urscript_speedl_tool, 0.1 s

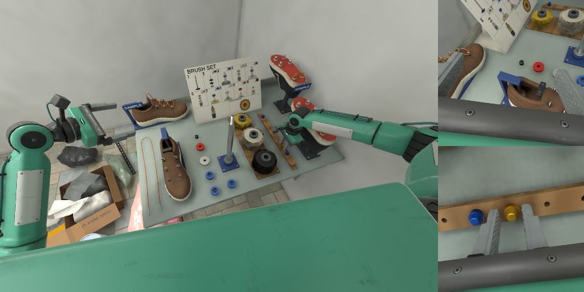R 334 727 489, 0 100 1, -33 -1 94, 27. L -316 411 375, 60 44 67, 61 29 -74, 110. Base. Camera 764, 0 83 55, 100 0 0

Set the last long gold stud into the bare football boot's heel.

speedl(in_tool([0.003, -0.002, 0.028, 0.00, 0.00, 0.00]), a=5) # right
rq_move(193) # right
speedl(in_tool([0.000, 0.000, 0.000, 0.00, 0.00, 0.00]), a=5) # left
rq_move(0) # left
set_base([0.000, 0.000, 0.00])
